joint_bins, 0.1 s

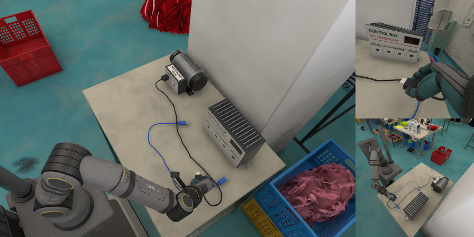R joints 27 19 -16 111 -108 -43 120, 481 -186 73, 20 49 -85, 92 -39 -1, 18, tips 14 26 104, 17 57 105, 4 57 104. Torso joints 494. Base. Camera 230 -362 925, 33 43 -84, 82 -57 3

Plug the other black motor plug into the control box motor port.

119 126 131 132 140 155 139 10 128 128 128 128 128 128 128 128 128 128 128 128 128
